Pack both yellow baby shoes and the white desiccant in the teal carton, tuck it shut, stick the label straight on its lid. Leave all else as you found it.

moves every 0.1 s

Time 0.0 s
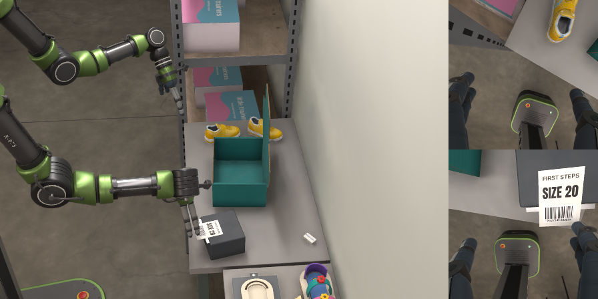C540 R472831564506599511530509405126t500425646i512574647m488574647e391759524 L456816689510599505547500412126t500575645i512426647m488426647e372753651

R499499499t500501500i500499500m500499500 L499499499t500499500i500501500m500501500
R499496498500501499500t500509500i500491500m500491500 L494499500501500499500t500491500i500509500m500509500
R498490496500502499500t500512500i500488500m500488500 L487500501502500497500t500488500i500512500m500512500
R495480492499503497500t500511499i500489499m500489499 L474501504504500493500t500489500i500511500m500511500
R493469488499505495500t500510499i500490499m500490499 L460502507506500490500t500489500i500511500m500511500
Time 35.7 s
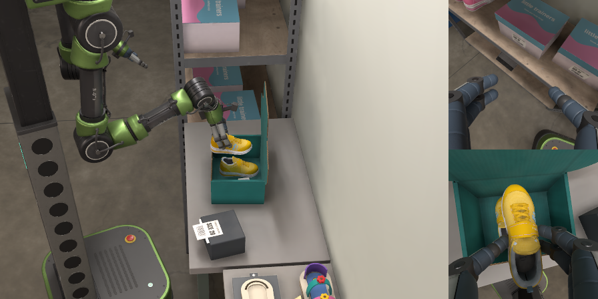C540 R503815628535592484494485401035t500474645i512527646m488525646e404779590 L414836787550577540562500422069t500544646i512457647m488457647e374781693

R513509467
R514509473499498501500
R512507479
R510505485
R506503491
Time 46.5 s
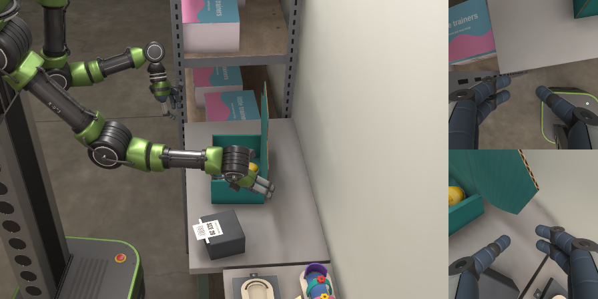C540 R530815571559578521572461442034t500474646i512525647m488525647e424759562 L459826687532594514478521405034t500526645i512475647m488475647e361779677

R508501516497493497500 L557480476508520493500
R504501516498495498500 L559481486505520492500
R502500514499496499500 L559483494503521491500
L560486500502521491500
R499499505 L560489504501521491500
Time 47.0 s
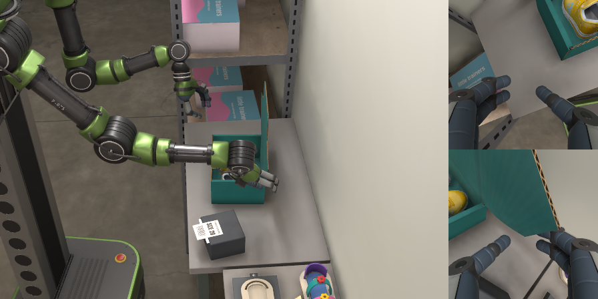C540 R533816577560577523575457449034t500474646i512525647m488525647e427757564 L485819680547588509454533418034t500526645i512475647m488475647e382780681

L561492507499521491500
L561494508499522491500
L560495508498522492500
L559496508498521492500
L554496507498519493500
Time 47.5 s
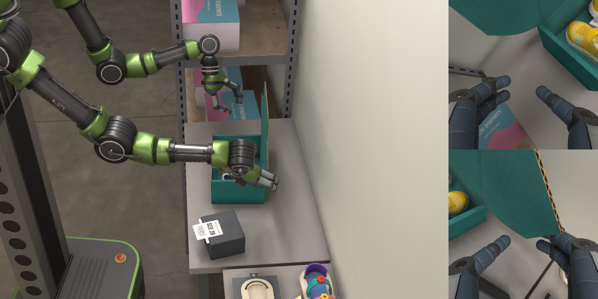C540 R533816578560577523575457449034t500474646i512525647m488525647e426757564 L513816682557581490434539436034t500526645i512475647m488475647e407775686

L548497506499517494500
L539497503499514495500
L532498501499511496500
L523498498500507498500
L516498496500505499500
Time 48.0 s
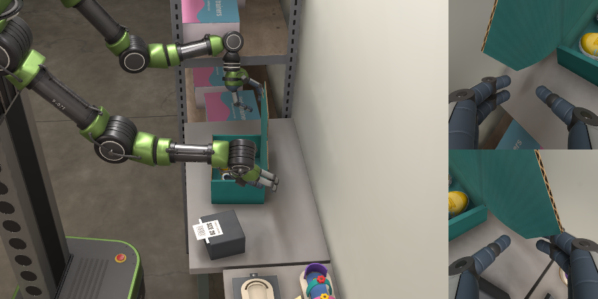C540 R533816578560577523575457449034t500474646i512525647m488525647e426757564 L530816683559577476425542449034t500526645i512475647m488475647e425767690

L511499493
L508499492500501499500
L504499493
hold
hold
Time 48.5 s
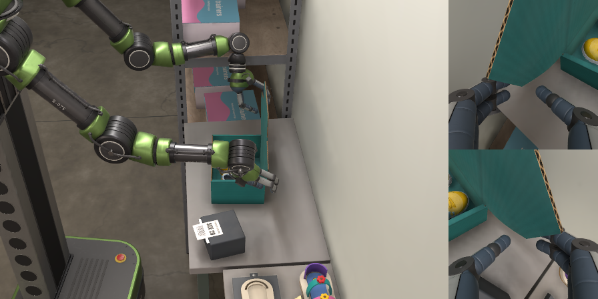C540 R533816578560577523575457449034t500474646i512525647m488525647e426757564 L534816681559577475424543451034t500526645i512475647m488475647e429764689

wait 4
R498498499
hold
hold
hold
R497499505 L498499495500501500500
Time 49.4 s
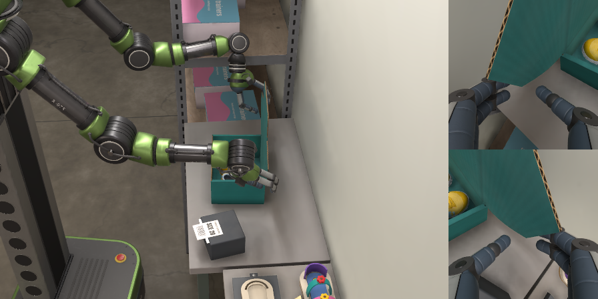C540 R532815578560577523575457449034t500474646i512525647m488525647e426757564 L534816681559577475424543451034t500526645i512475647m488475647e429764689

R495499510500501499500 L496498490
R493499514501502498500 L494498486499500498500
R491499514502504497500 L493498485497498497500
R489499514505506494500 L491499485495495494500
R489499513508508492500 L489499486492492492500
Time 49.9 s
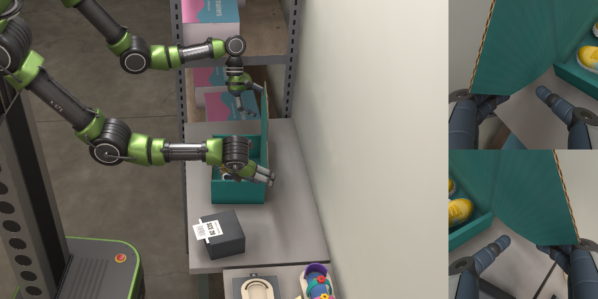C540 R530815583563574522571456445034t500474646i512525647m488525647e421762567 L532815675562574474426544449034t500526645i512475647m488475647e424767687

R488499513511510490500 L488499487489489490500
R488498514512511489500 L488497487487488489500
R489497514513512489500i500498500 L489497486487488489500
R490496515514512489500 L490496485486488490500i500503500
R491496515514512490500i500495500 L491496484486489490500
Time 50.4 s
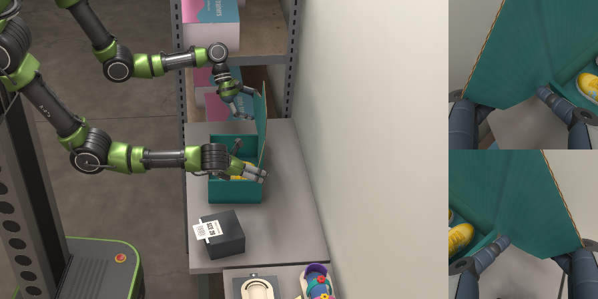C540 R526814588577559523553459426036t500474646i512528647m488525647e406771568 L528814671576559474444541429036t500526645i512472647m488475647e409775685

R491496516514511490500 L491495484486489490500i500505500
R492496515514511490500i500494500 L492495484486489490500i500506499
R492496514514511490500t500505500i500498500m500496500 L492496485486489490500t500497501i500502500m500505500
R493496514515511490500i500500499m500495500 L493495486485489490500t500496501i500500499
R494496513515511489500t500505500m500495500 L493495486485489490500t500495500m500505500
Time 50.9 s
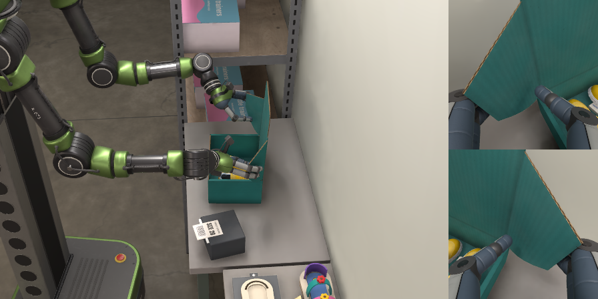C540 R523812594589542520534470411031t500477646i512528647m488522647e394776570 L525812665588541476462530412032t500524646i512472647m488478647e397778683

R494495514515511489500t500505500i500499500m500495500 L493495486485489490500t500494500m500505500
R493494515514511489500t500505500i500501500m500500499 L493494485485489490500t500494500i500499501m500501500
R492494516514510491500t500505500m500501500 L492494484486490491500t500494500i500499501
R491495516513509492500t500505500 L491494483487491492500t500494500
R492496516512508493500t500505500m500499500 L491496484488492494500t500494500
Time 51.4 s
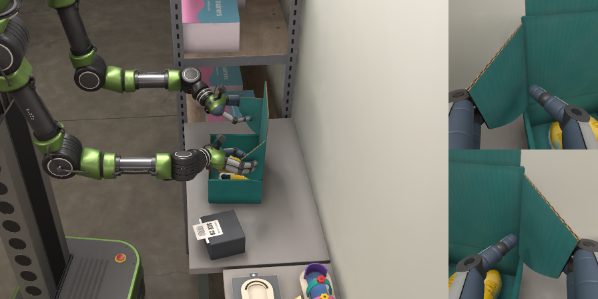C540 R521809600596525512516487402026t500484646i512529646m488525647e385778572 L522809658595525484480513403025t500515646i512471647m488476648e387780681

R492497516511507495500t500505500m500498499 L493497484488493495500t500494500m500503499
R494497515509505499500t500505500m500497499 L494498485490495499500t500494500
R496498512507503502500t500505500m500497499 L496497487493497502500t500494500m500503499
R498498508t500506500m500497499 Lt500498498i500503499m500505498
R499499504502500501500t500502499i500499500m500496499 Lt500496497i500506499m500509498
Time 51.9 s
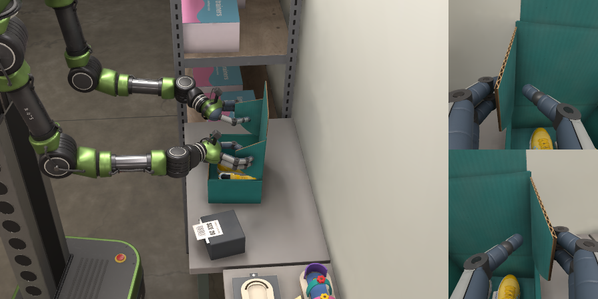C540 R519808606597522508508499400020t500492646i512530646m488528648e382779573 L520808653597522488488501401017t500507645i512471647m488474648e383780680

R499499502t500504497i500495499m500492498 Lt500492495i500509498m500512496
Rt500507495i500492498m500488497 Lt500491495i500509498m500513496
Rt500509495i500491498m500487496 Lm500511497
Lt500496499i500505499m500509498
Rt500504499i500495500m500491498 Lm500508498
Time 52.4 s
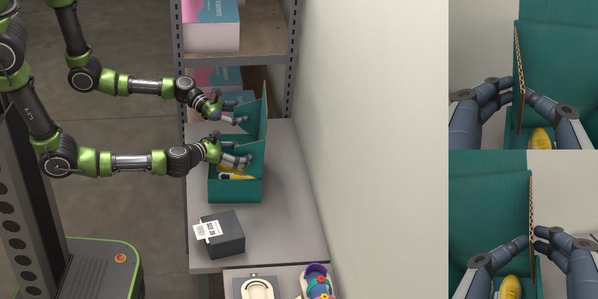C540 R519808606597522508508500400002t500502640i512522645m488520645e382779573 L520808653597522488488500401001t500499641i512480645m488482645e383780680

Rt500503500i500496500 Lt500496499m500508498
Rm500493499 Li500504499m500509497
R498500500t500504499i500495499m500492498 L498500499t500496498
R493503500m500491498 L493502499500502500500
R487506500t500505498i500495499 L487506500500505500500
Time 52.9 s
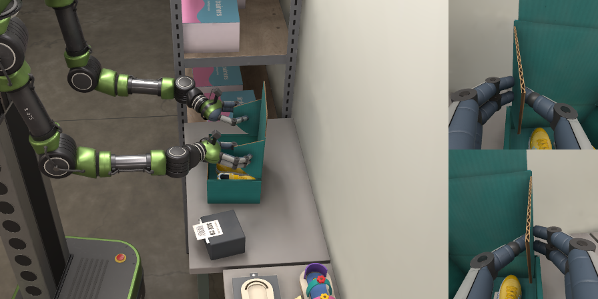C540 R518809606597522508508500400000t500503641i512520645m488519646e382779573 L519809653597522487486500401000t500499641i512481645m488482646e383780680

R481512501 L480511501500507500500t500496498
R478517501i500494499m500490497 L477516502500509499500m500510497
R478522500 L477522502499510499500
R480525500 L479525502499510499500t500495498
R483528500500500499500t500506497 L482527502499510500500
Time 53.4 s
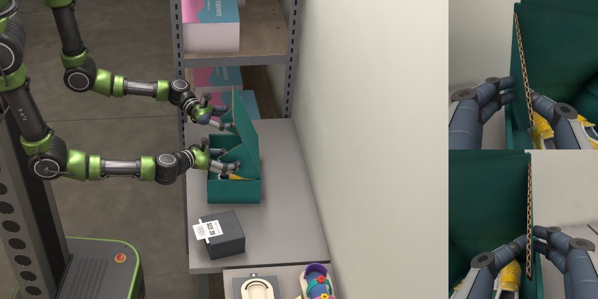C540 R509816606597522508508500400000t500503642i512520645m488519646e375780572 L510816654594520474474500404000t500499642i512481645m488482646e380781681

R487528500 L486528503500510500500
R491524499 L490524503500508500500t500494497
R494519499t500504498i500496499m500492498 L494519502500506500500
R496511499t500501499i500499500m500497499 L496511501i500503500
R498504498t500499500i500501500m500501500 L498505500500502501500
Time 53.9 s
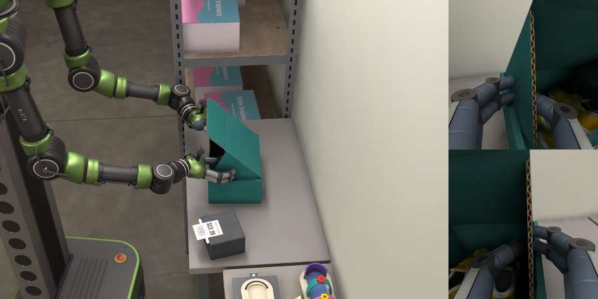C540 R506825606598521508508500400000t500502642i512520645m488519647e374780572 L507825655592520465465500406001t500499642i512481644m488482646e382780681

R499500497t500498500i500502500m500502500
R499499497t500497500i500503500m500503500
Rt500496500i500504500m500504499
Rt500481502i500507501m500505500 Lt500493496
Rt500480503i500504501m500502500
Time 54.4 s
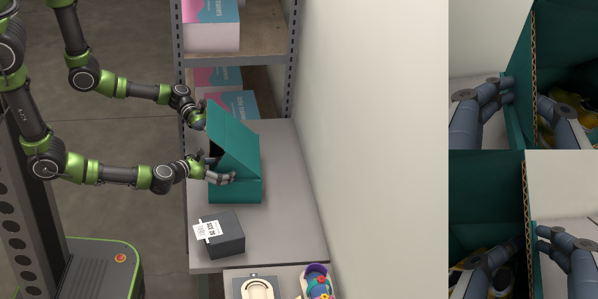C540 R506825605597521508508500400018t500490643i512526646m488525646e374780572 L506825655591520465464500407001t500499642i512481645m488482646e382780681

Ri500500501m500499500
Rt500492501i500497500m500496500
R498499500t500497501i500495500
R492497499t500498501i500495500
R484495499i500497500
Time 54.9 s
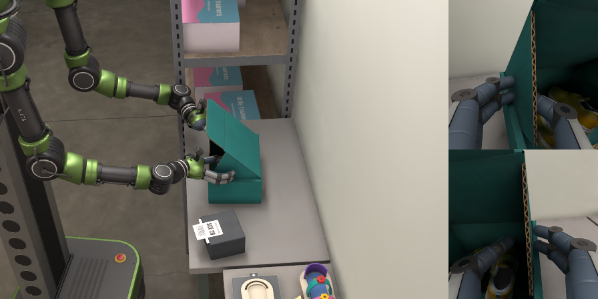C540 R505824605597521508508500400026t500478645i512522646m488521646e373780572 L507825655591520465464500407001t500499642i512481645m488482646e382780681

R474492497499499500500
R467489496497498499500
R465488494494498499500
R467487494492497499500
R469485493489497499500 Lt500492495i500502500m500510497
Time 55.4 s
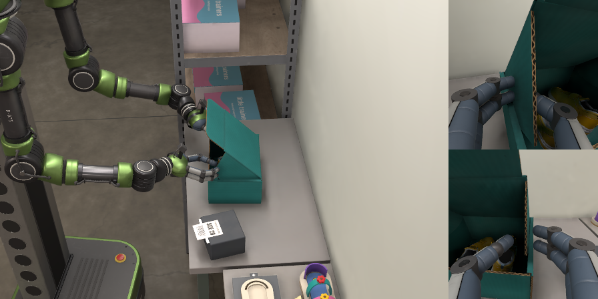C540 R491820603597521509511492401026t500478646i512521646m488521646e359780570 L506825655591520465464500407001t500499642i512481645m488482646e382780681

R470483492487496499500
R468481492485495499500
R467480493482495499500
R468478496480494498500
R471477500479494498500
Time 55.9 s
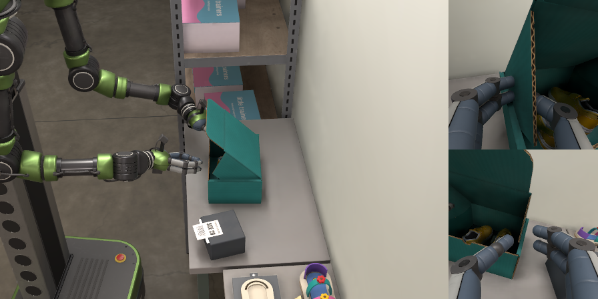C540 R477811601597523511519467408026t500478646i512521646m488521646e344778568 L506825654591520465464500407001t500499642i512481645m488482646e383780681

R476476505479494499500
R482476509478495499500
R488476515478495499500
R493477519478495499500
R497478522477496499500
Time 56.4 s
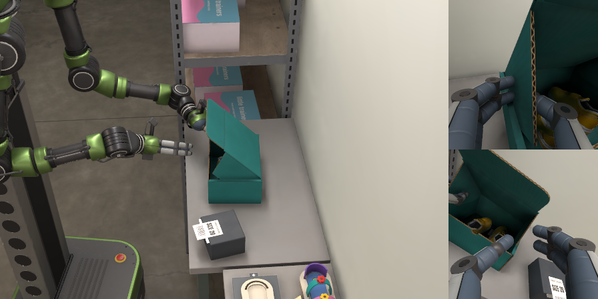C540 R471801607596526511525438425026t500478646i512521646m488521646e339777564 L506825654591521465464500407001t500499642i512481645m488482646e383780681

R500479523477496498500
R501480523477497498500
R502481522478497498500
R502482521478497498500
R503482521478497498500
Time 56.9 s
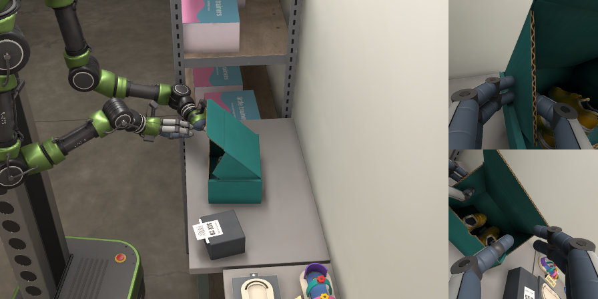C540 R472793616596526507527416452026t500478646i512521646m488521646e348779562 L507825654591521465464500407001t500499642i512481645m488482646e383780681

R504483520477497498500
R505484519478498499500
R506484518479498499500
R507485517481498499500
R509486516483498499500
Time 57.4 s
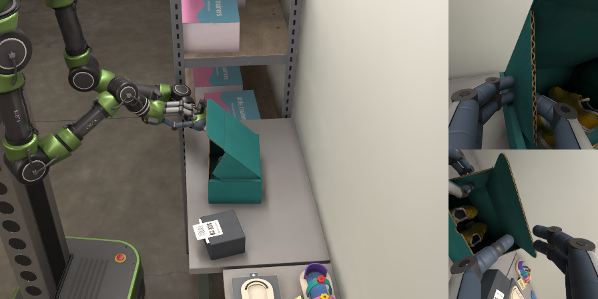C540 R475786625596526502526405482026t500478646i512521646m488521646e361781568 L507825655591521465464500407001t500499642i512481645m488482646e383780681

R510488514485499499500
R511489512488499499500
R511490510491499500500
R511492509493500500500
R511493507495500500500
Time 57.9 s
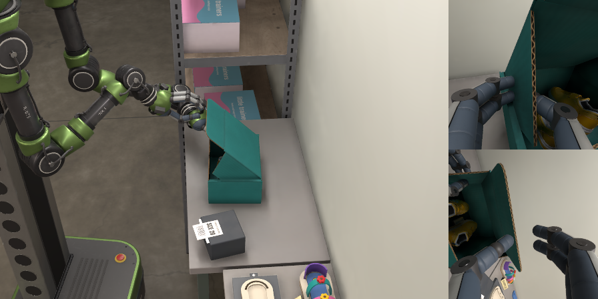C540 R481782630597526499526403498026t500478646i512521646m488521646e370780576 L507825655591521465464500407001t500499642i512481645m488482646e382780681

R507496504
Lt500491495i500501501
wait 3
Li500503500
hold
hold
R499500499
hold
hold
R502504501500500498500
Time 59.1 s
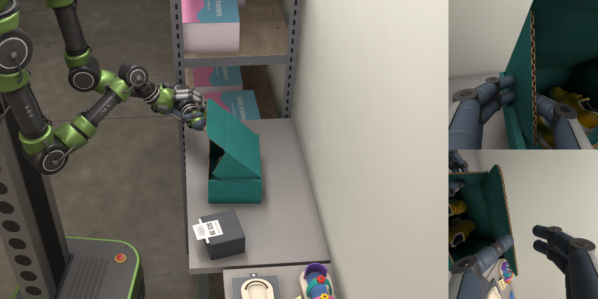C540 R482782630597526499526403499026t500478646i512521646m488521646e372780577 L507825654591521465464500407001t500499642i512480646m488482646e382780681

R505508502500500497500
R509512501500500497500
R511513500500500498500t500505500i500497500m500496500
R511512500i500496500
R509509500500500499500t500505500i500496500m500495500
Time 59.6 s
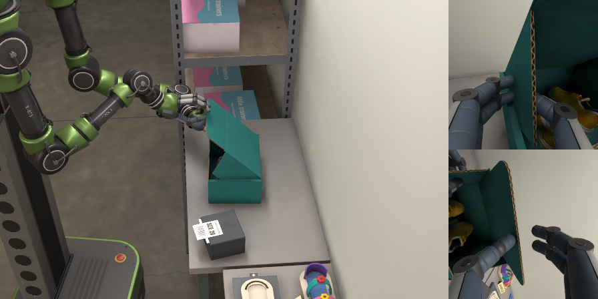C540 R486786631597523499523403500020t500481646i512519646m488518646e373780578 L507825654591521465464500407001t500499642i512480646m488482646e382780681

Rt500505500i500496500m500495500
Rt500505500i500496500m500495500
Rt500499500i500496500m500495500
Rt500498500i500496500m500495500
Ri500496500m500495500
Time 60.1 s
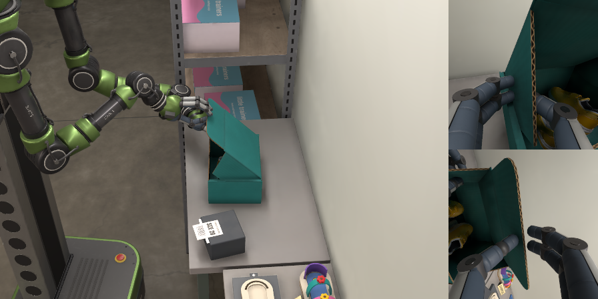C540 R488788631597522499522403500011t500484646i512514646m488511647e373780578 L507825654591521465464500407001t500499642i512480646m488482646e382780681

Ri500496500m500495500
Ri500496500m500495500
Ri500496500m500495500
Ri500496500m500497500
Ri500495500
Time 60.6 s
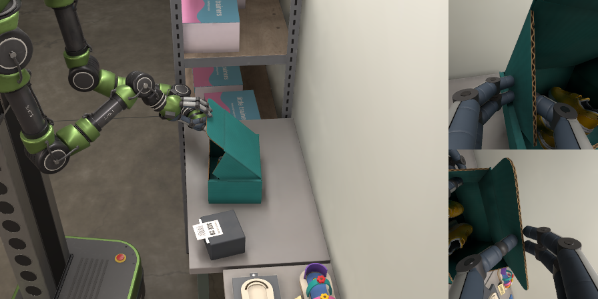C540 R488788631597522499522403500006t500483646i512508646m488505647e373780578 L507825654591521465464500407001t500499642i512480646m488482646e382780681

Rt500504499i500499500m500497499
Rt500509497i500496498m500494497
Rt500513494i500494496m500491495
Ri500493496m500490495
R499499500t500512495m500490495
Rt500511496
R495504500500500497500
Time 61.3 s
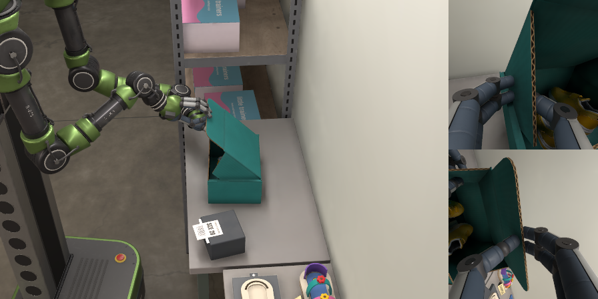C540 R488788631597522499522403500000t500487644i512505645m488504646e373780578 L507825654591521465464500407001t500499642i512480646m488482646e382780681

R490510500500500493500
R487517500500500490500
R486522499500500489500
R488525499500500490500
R490528499500500492500
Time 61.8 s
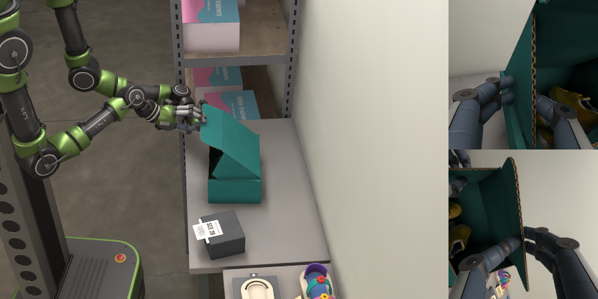C540 R484794631600510498510400500000t500489644i512505645m488504646e367781573 L506825654591521465464500407001t500499642i512480646m488482646e383780681

R494530499500500495500t500508497i500492497m500488495
R497530499
R499526499
R501520499 Lt500490494i500504499
R501513499t500509496i500495498
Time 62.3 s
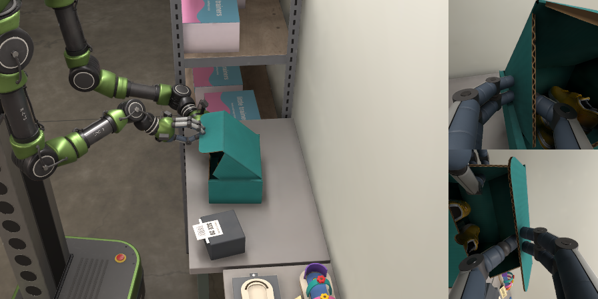C540 R483805631600505498505400500000t500488645i512503644m488503646e366781572 L507825655591521465464500407001t500499642i512480646m488482646e383780681

hold
hold
hold
L498499500t500492495i500503499m500509497
L497499500t500497498i500501500m500503499
L491498500t500501500i500499500m500499500
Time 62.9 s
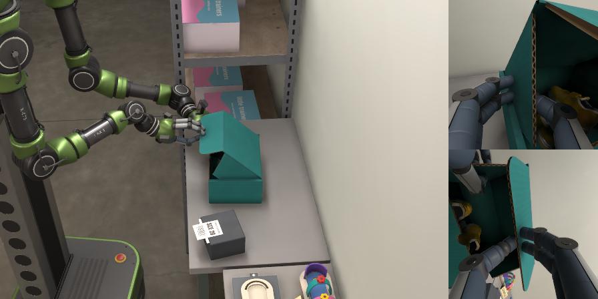C540 R483806631600505498505400500000t500487645i512503644m488503646e366781572 L506825655591521465464500407002t500499642i512480646m488481647e383780681

L483497501t500502500i500498500m500498500
L473496501t500503500i500497500m500497500
L467496502501501501500t500504500i500496500m500496500
Rt500511495i500497499m500490496 L467493504502502501500t500522502i500489500m500489500
L470490505502502502500t500525503i500482500m500482500
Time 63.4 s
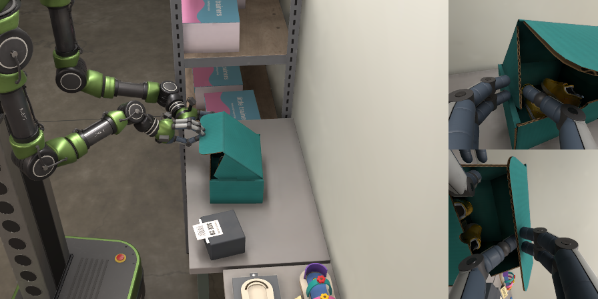C540 R482807631600505499505400500000t500487645i512503644m488503646e366781572 L495823656591522464463501407024t500514644i512471646m488473647e372781680

L472486506503503503500t500528503i500476500m500477500
L472482508505504504500t500532501i500473500m500474500
L473478509506505505500t500525500i500483500m500483500
L475475509506505506500i500493499m500493499
L479474508506504506500i500502500m500502500
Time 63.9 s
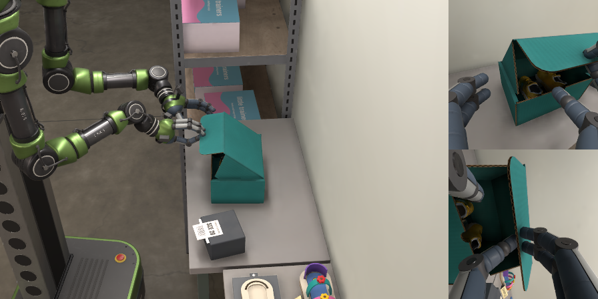C540 R483807631600505498505400500000t500487645i512503644m488503646e366781572 L483815660586532460457505410087t500550645i512445647m488447647e361779677

L483474506505504506500i500505500m500503500
L488476505505503506500m500502500
L493477504504502506500
L497477502504500505500
L501477500503499505500
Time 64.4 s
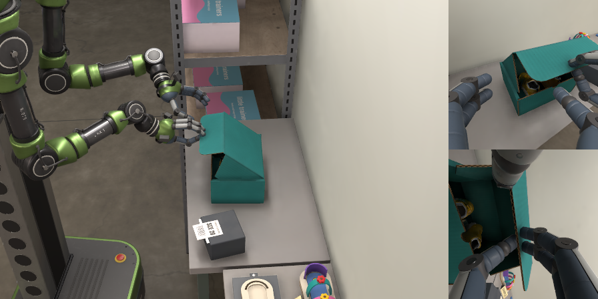C540 R483807631600505498505400500000t500487645i512503644m488503646e366781572 L479805662582542461454507412084t500551645i512449647m488449647e359779675

L504477498503499505500
L508477497503498506500
L511477496503497506500
L515477494503497506500
L522476490503497507500
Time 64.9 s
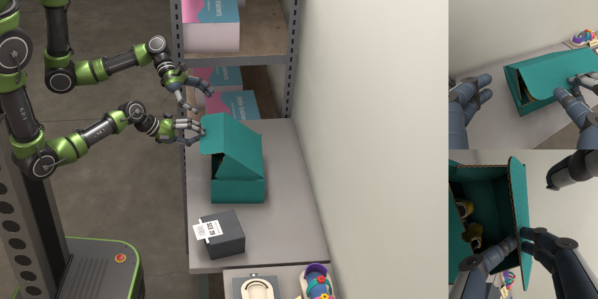C540 R483807631600505498505400500000t500487645i512503644m488503646e366781572 L484795660579551466456507410084t500551645i512449647m488449647e363780678

L530476486503498508500
L541478481503500510500
L550483475504502511500
L556492470503505512500
L557501466502508512500
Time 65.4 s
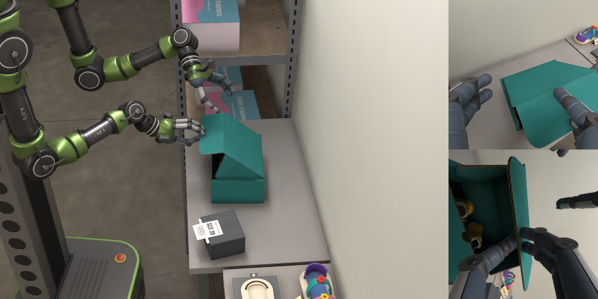C540 R483807631600505498505400500000t500487645i512503644m488503646e366781572 L504789650569565467453504412084t500551645i512449647m488449647e388780681

L554512464500509512500
L550521463498509511500
L543531464495507511500
L537538465493505510500
L529542468492503509500
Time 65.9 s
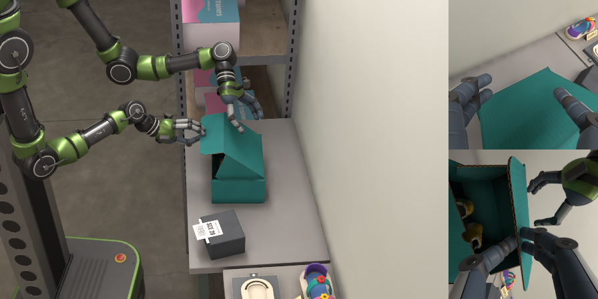C540 R483807631600505498505400500000t500487645i512503644m488503646e366781572 L524801634552573456444491418084t500551645i512449647m488449647e417772678

L522542472491501508500
R499500500i500498500m500490495 L515537478492500506500
L509532483493499505500
L505524488495499503500
L502518492497499502500
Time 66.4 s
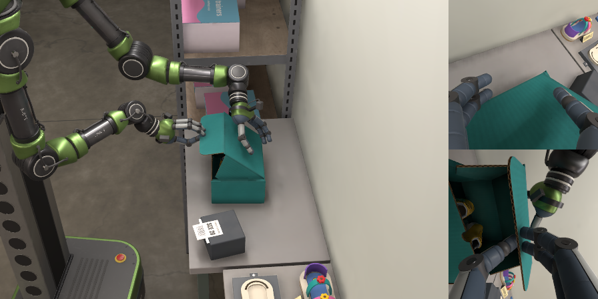C540 R483807631600505498505400500000t500487645i512504645m488503646e366781572 L529815625546572449445478420084t500551645i512449647m488449647e428765676

L499513495498500501500
L497509497
L496506499
hold
hold
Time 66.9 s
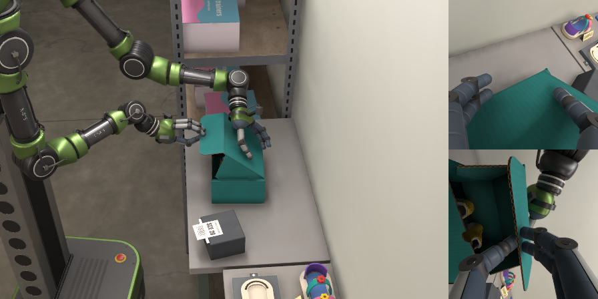C540 R483807631600505498505400500000t500487645i512504645m488503646e366781572 L529819624545572447445476420084t500551645i512449647m488449647e429764676

L499499500
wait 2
L499501499498498502500
L498503498496496504500
R499501500 L498505498495495505500
R499502500 L497505498495496504500
